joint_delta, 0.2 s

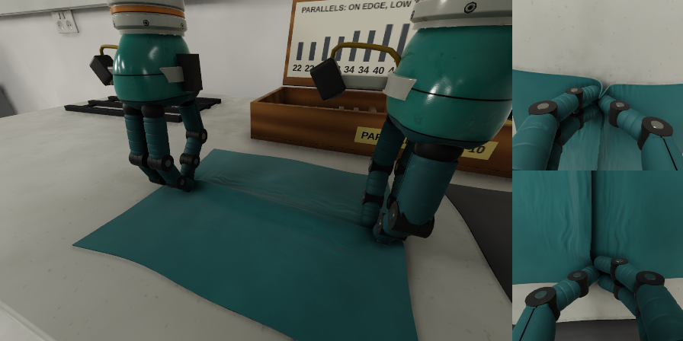R joints 101 42 -81 118 84 -82 99, 365 -21 18, 2 1 -100, 100 -1 2, 0, tips 0 -8 146, 12 5 147, -12 7 147. L joints 128 71 -124 131 -88 54 78, 361 204 18, -1 0 -100, 100 0 -1, 0, tips 0 10 146, 12 -6 147, -12 -5 147. Torso joints 441. Base. Head 22 30. Camera 188 34 154, 80 32 -50, 37 -93 0

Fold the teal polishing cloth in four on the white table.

R502502502501504498499500t500519490i500485493m500486494 L503502501500504504497500t500481491i500514494m500516492 B500500500
